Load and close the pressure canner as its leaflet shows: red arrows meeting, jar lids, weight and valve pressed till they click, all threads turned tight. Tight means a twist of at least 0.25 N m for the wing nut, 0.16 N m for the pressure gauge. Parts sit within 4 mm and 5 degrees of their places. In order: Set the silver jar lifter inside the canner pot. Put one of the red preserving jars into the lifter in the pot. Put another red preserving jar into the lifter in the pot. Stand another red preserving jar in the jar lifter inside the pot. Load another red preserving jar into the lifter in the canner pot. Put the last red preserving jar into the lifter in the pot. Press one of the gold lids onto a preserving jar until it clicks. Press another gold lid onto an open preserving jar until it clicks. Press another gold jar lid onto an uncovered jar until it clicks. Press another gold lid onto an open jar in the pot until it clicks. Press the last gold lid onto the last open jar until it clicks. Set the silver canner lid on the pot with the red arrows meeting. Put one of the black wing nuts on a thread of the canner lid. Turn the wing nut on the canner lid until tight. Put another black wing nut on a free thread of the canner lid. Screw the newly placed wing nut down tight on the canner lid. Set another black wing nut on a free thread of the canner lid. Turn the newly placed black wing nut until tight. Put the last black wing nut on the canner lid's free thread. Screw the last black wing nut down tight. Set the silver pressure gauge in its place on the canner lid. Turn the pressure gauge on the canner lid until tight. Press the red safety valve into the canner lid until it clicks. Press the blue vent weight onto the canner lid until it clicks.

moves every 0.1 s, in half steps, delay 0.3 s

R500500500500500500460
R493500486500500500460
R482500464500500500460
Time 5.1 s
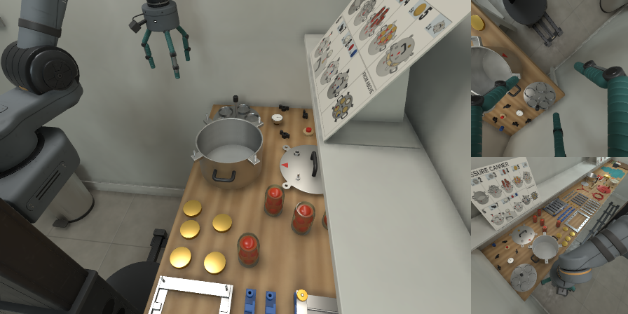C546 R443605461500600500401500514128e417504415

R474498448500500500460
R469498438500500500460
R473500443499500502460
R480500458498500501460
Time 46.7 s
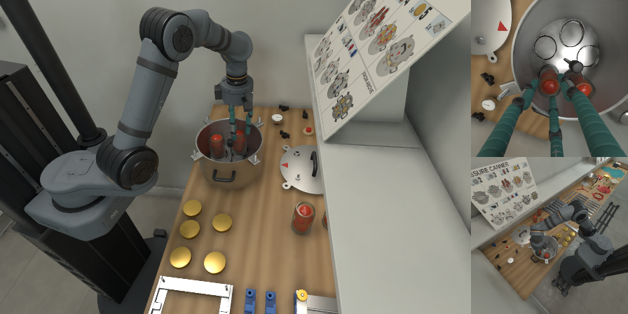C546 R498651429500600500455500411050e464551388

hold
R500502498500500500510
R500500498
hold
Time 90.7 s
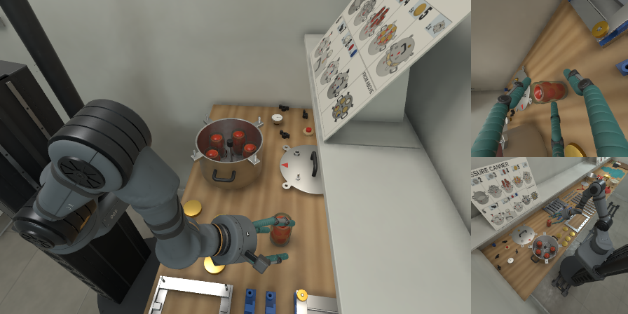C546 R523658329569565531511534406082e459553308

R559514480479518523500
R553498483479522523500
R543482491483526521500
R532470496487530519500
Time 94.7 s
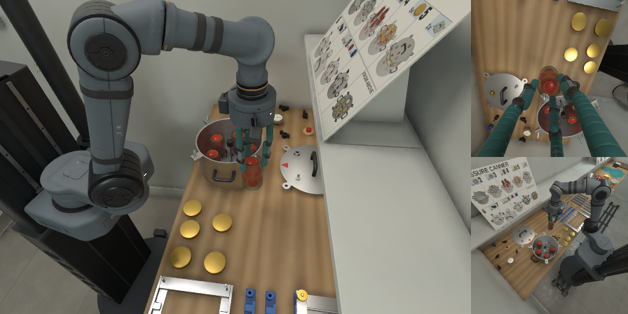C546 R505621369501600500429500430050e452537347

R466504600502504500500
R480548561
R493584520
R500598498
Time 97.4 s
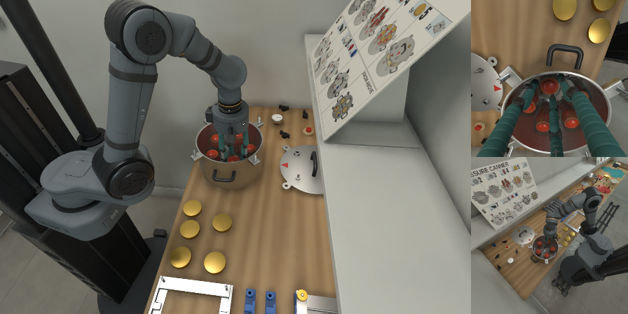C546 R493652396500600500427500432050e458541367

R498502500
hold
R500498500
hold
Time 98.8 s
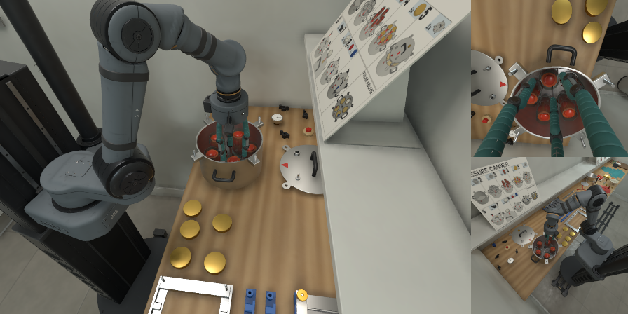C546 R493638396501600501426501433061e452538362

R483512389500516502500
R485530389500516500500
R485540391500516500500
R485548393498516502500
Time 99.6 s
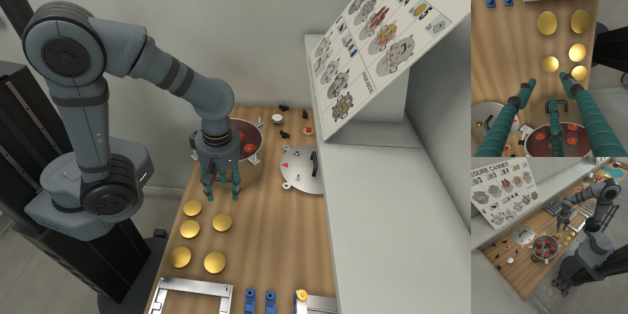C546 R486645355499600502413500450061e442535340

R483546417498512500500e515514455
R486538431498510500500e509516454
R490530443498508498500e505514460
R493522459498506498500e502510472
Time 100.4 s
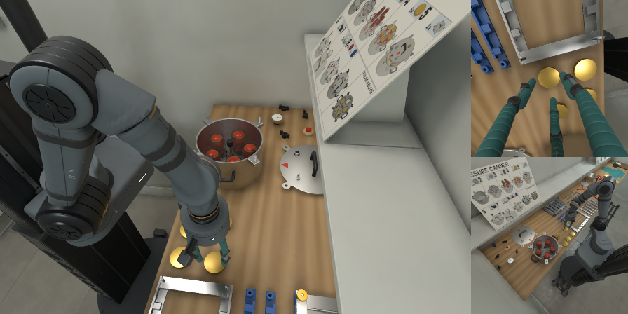C546 R480663322500600500406500465061e447540323

hold
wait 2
R500508502500500500514
R502518502
R502526502
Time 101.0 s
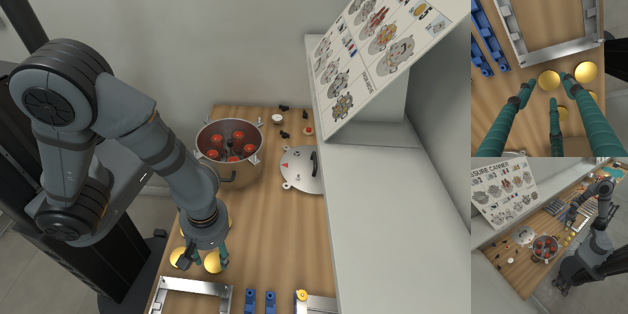C546 R480664321500600500406500466061e448541322

R500530502e520518497
R500526502e514518497
R500520500
R500516500
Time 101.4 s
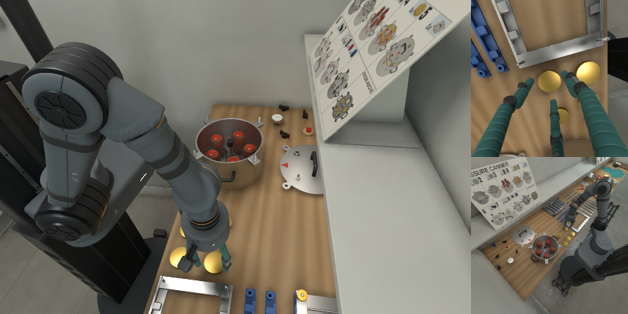C546 R480667322499600500406500466074e451542322

R500512500
hold
R500502500
hold
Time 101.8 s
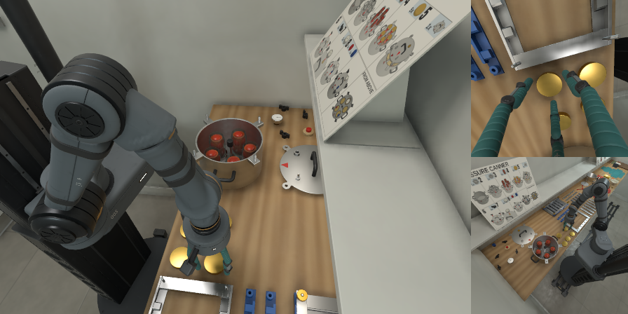C546 R480672322500600500406500466075e454546322

hold
R500502500498500498473
R500504500
hold
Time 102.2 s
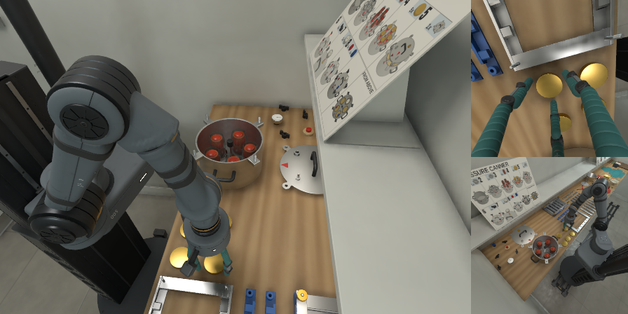C546 R480673322500600500406500466075e455546322

R500502500
hold
hold
R498476500
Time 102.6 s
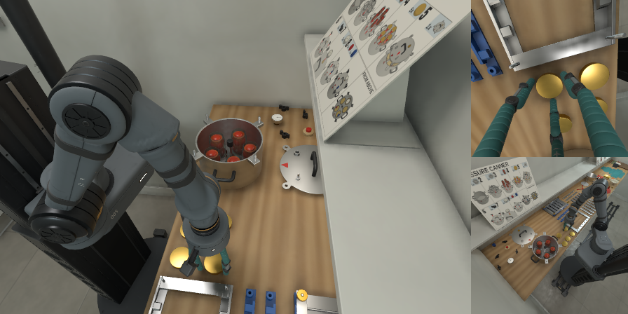C546 R480674322501600499406500466059e455546322

R500448502
R511426521500494500500
R525416544500488500500
R538416567500482502500
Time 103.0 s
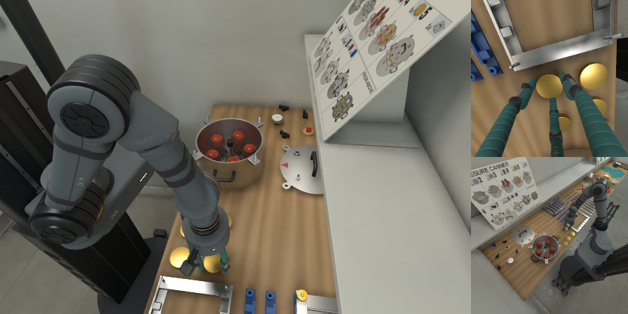C546 R480670322501600499406500466058e450543322

R545424585500478502500
R548430597500476500500
R548436603500476500500
R543442607500478502500
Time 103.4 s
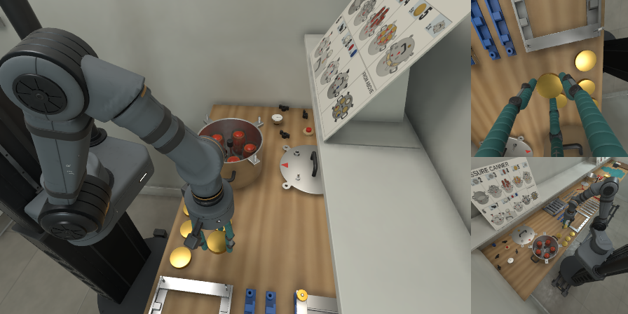C546 R485654330501600499409501458058e443538326

R539448609500480502500
R535454614502480500500
R528460620502478498500
R520468624500476500500
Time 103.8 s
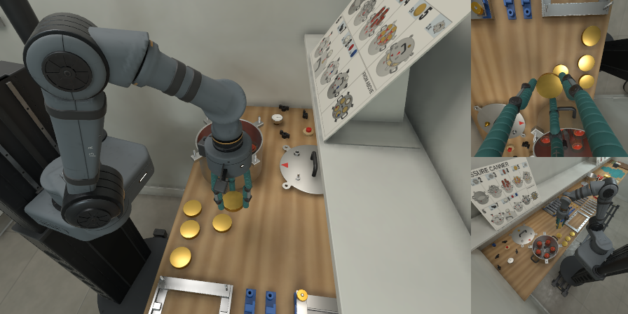C546 R496638355500600499419500442058e447538339

R516474627500476500500
R508486629502478500500
R500496628502478500500
R492506630502478498500
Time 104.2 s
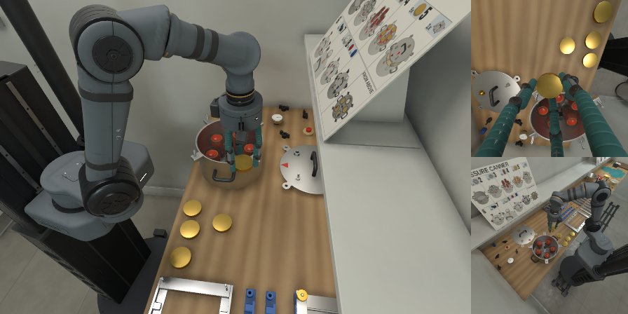C546 R501630378501600499428500430058e453539350

R488514627502476498500
R483522617502476498500
R482530599502480498500
R486542565502486500500
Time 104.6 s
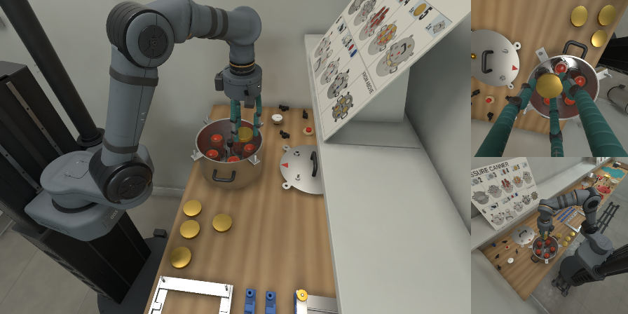C546 R502629406500600499441499419058e459543368

R492552532502492500500
R499548508
R500534498
R500518498
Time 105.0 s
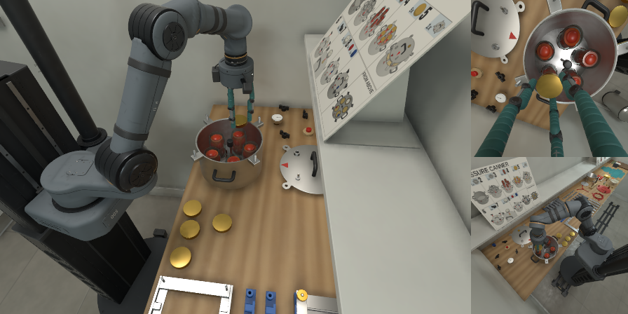C546 R498637429501600499454499411058e462549385

hold
R500500500
hold
hold
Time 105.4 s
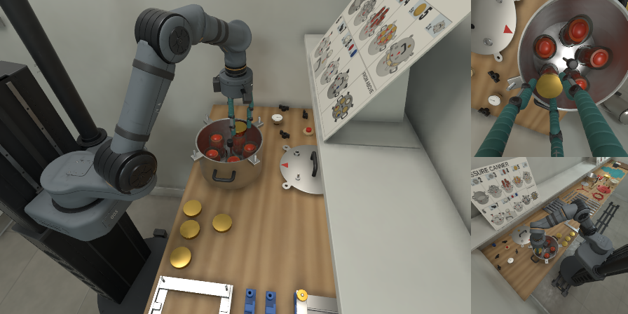C546 R498644429501600500455500411058e462550386

R500510500
R500518500
R500520500
R500518500
R500516500
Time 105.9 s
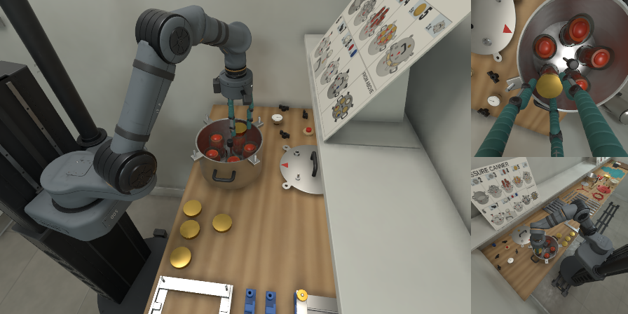C546 R498645429501600500455500411058e463551386

R500514500
R502514500
R500516500
R500522500
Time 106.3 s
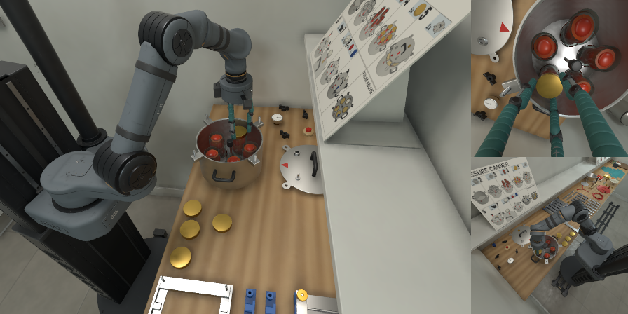C546 R498649429501600500455500411058e464552387

R500528500
R502528500
hold
hold
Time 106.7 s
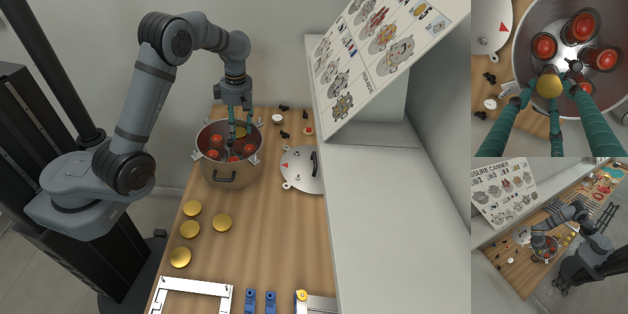C546 R498650429502600500455501411058e464552387

hold
R500510500498500502510
R500500500498500502507
R502496500
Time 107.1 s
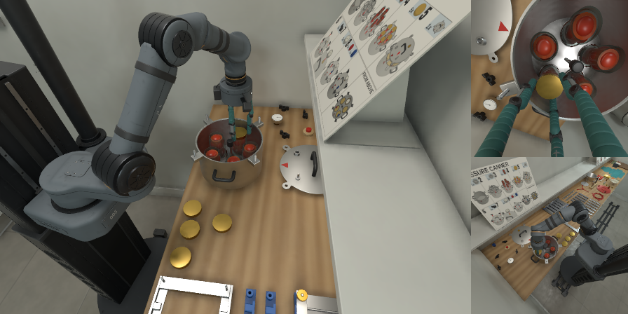C546 R498650429502600500455501411058e464553387

R500492500
hold
hold
hold
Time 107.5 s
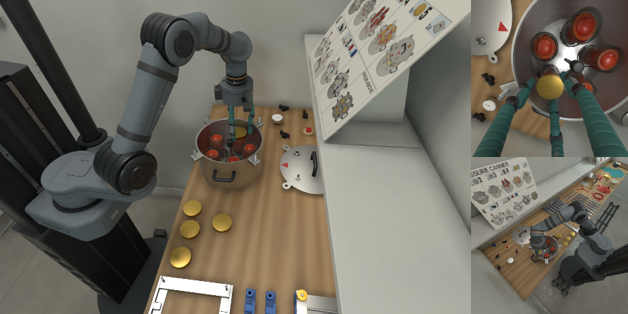C546 R498650429501600500455500411065e464553387

hold
R500476500
R500452500
R500432496
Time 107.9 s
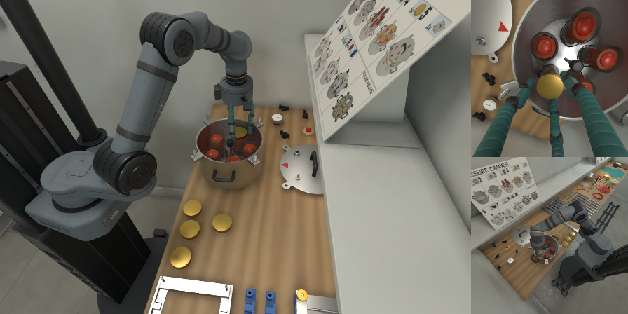C546 R498650429501600499455500411065e464553387

R503426486
R517440451496502504500
R528462412492504505500
R531480388494504506500
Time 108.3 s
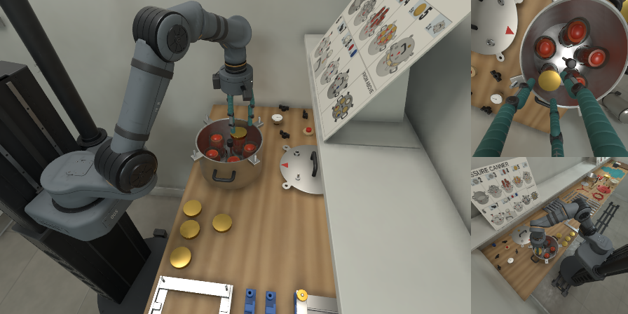C546 R498636428501600500455500411065e461548384

R526494381496504504500
R520504381
R513510383498502502500
R505518382
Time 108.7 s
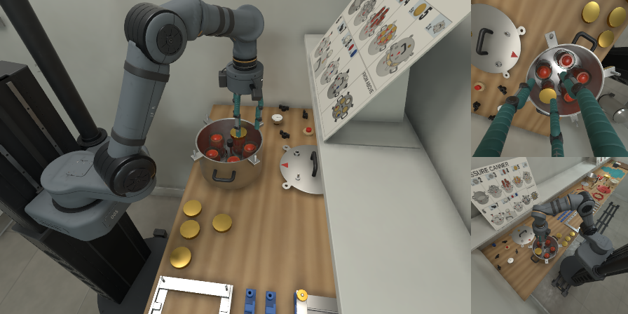C546 R503631408498600496453496412065e462545375

R497526384
R487538389500502502500
R478550398500500502500
R466564412502496500500
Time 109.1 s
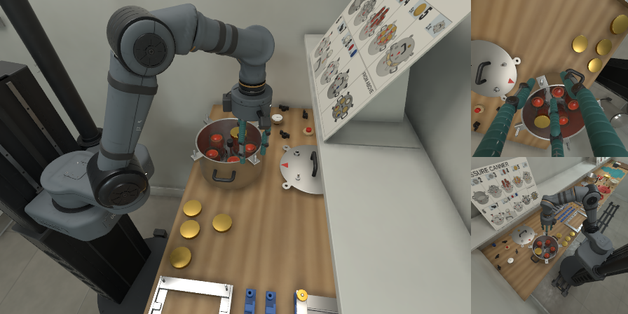C546 R505635379497600496451495413065e459542355

R453572427502494496500e475500448
R443570444502494496500
R442564460504494496500
R451552477504496496500
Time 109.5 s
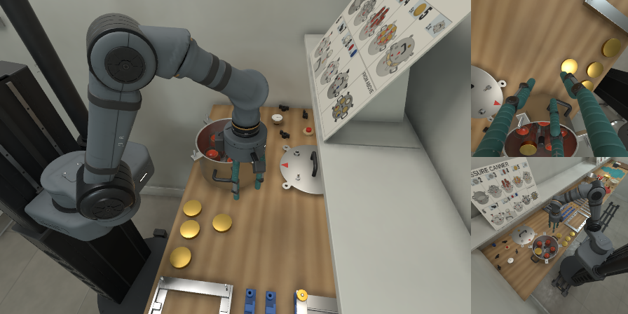C546 R498649359497600497453496412065e455541343

R461542486502496498500
R471530490502498498500
R480522495
R488510497
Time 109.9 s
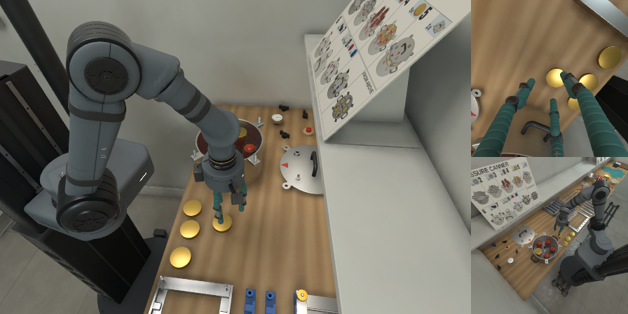C546 R487661353500600499457499410065e452542339

R496502500
R500500500500498500500
hold
hold
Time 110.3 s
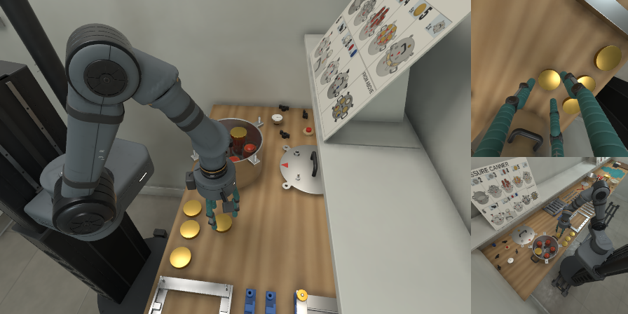C546 R484664352500600500457500410065e452542339

hold
R502510500500500500510
R502520500
R500526500
R498528502
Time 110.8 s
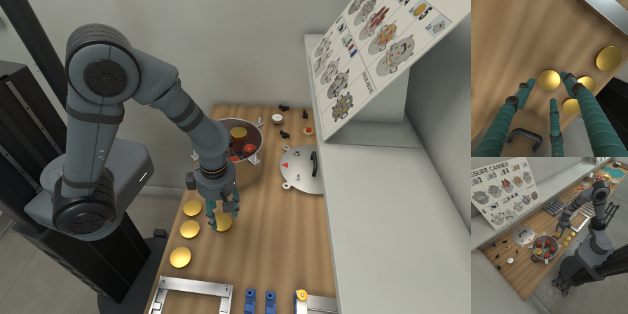C546 R484664352501600500458500409065e453543339

R498524500
R500520500
R500516500
R500512500
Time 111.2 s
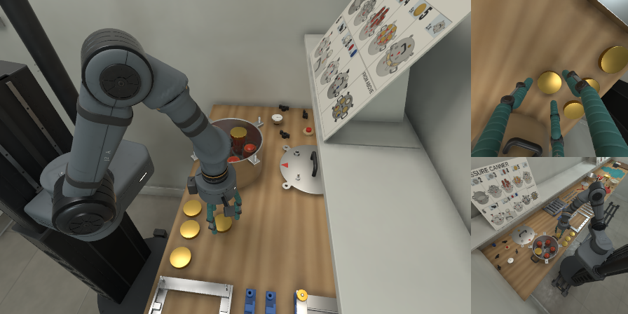C546 R484669352500600500458500409075e456545340

hold
hold
hold
R500502500500502502473
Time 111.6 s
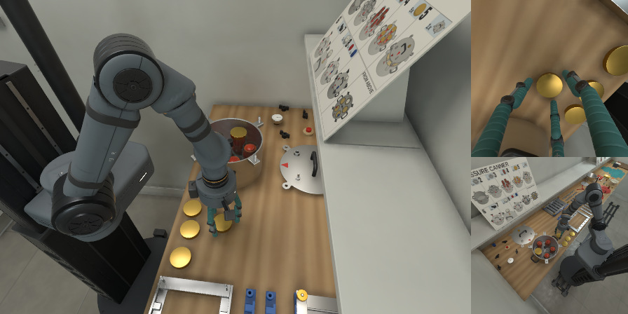C546 R484673352500600500458500409075e459547342

R500506500
R500504500500500500500
hold
R500500500
hold
